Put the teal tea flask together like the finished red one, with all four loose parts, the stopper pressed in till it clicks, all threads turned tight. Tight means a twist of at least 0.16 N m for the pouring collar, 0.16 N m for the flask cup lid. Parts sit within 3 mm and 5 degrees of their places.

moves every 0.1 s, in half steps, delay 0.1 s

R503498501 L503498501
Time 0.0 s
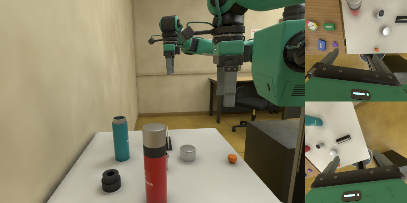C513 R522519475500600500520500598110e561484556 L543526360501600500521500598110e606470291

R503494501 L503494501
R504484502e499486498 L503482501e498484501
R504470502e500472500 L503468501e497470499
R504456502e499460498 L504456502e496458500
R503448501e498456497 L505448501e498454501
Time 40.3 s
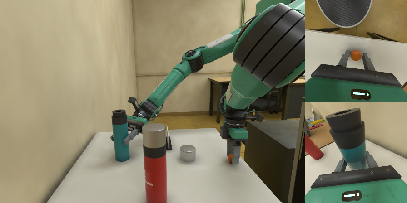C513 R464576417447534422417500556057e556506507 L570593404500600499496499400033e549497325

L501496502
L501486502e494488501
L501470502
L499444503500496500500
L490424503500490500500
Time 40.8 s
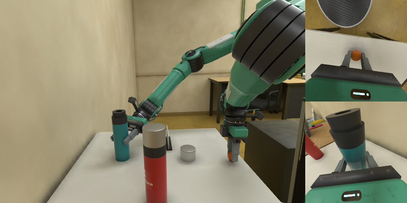C513 R464576417447534422417500556057e555506507 L570590404500600499496499400030e548495324

L461424509500476500500
L426432513500460500500
L405438516500438500500
L396440517500422500500e493464500
L395440518498416501500e487468505
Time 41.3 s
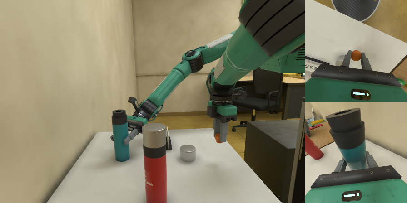C513 R464576417447534422417500556057e556506507 L556571406500600500527500404030e548484320

L391438520499412503500e485476511
L393438519499412503500e482478517
L395438518501414502500e480476521
L393438519501412502500
L395440518500412500500
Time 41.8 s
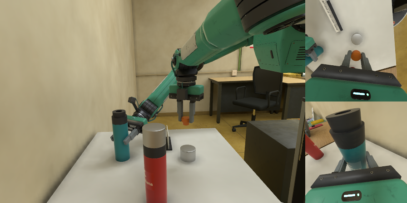C513 R464576417448534422417500556057e555506507 L526555411500600500589499454030e544476323

L393438519500412500500
L395442518499414503500e470480541
L395444518499414503500e467476550
L395448518499420503500
L399462518499436503500
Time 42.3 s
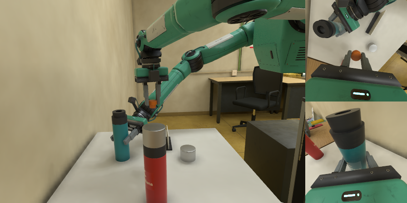C513 R464576417448534422417500556057e555506507 L497540415501600500594499534030e537471333

L405480516500454500500
L418496514500472500500
L430508511499484503500
L453520507
L475526505e490510527
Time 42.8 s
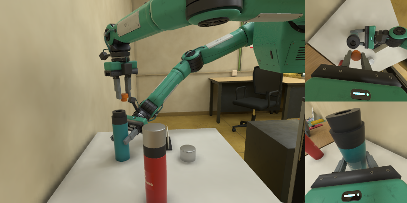C513 R464576417448534422417500556057e555506507 L472535419501600500573499568030e530471348

L490526503
L498522501
L503514501
L503506501
hold
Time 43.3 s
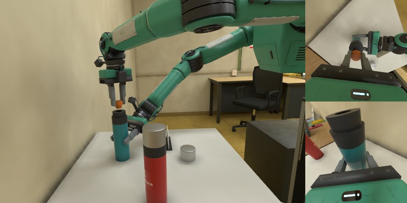C513 R464576417448534422417500556057e555506507 L468542420500600499573500568030e529473351

hold
hold
L502506503
L502516503
L502520503
L501518502
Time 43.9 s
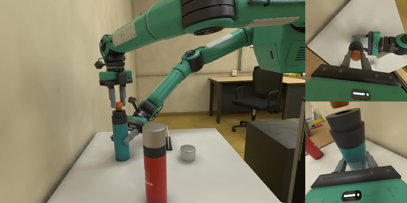C513 R464576417448534422417500556057e555506507 L468544420500600499573500568030e529475351

L503520501501500502500
L503522501
L503520501
L503528501
L503530501
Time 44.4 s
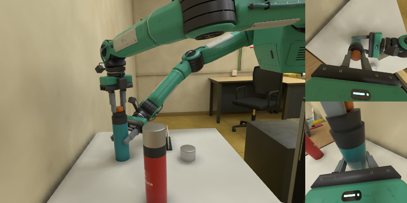C513 R464576417447534422417500556057e556506507 L467547420500600500573500568030e529477351

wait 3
L502534499
hold
L503536501
L503538501
hold
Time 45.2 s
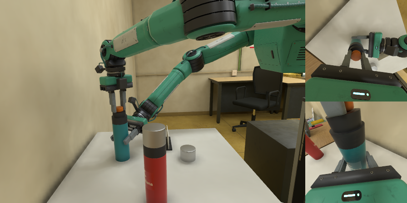C513 R464576417447534422417500556057e556506506 L467547420500600500573500568030e529477352

hold
L502522499
L502508499500500500520e498498504
L503506501
hold
hold
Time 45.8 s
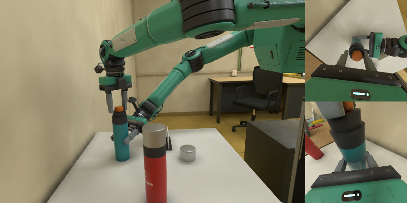C513 R464576417447534422417500556057e556506507 L467547420500600500573500568050e529476352

L505504501
L505494501
L505482501
L504470502
L504468502
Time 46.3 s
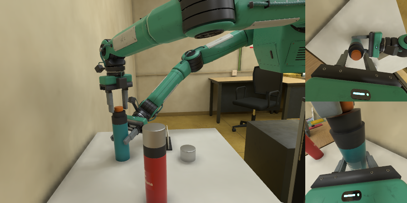C513 R464576417448534422417500556057e555506507 L467546420500600500573500568050e529475351

L503480501
hold
hold
L504498502500500500460
L504498502500500500460
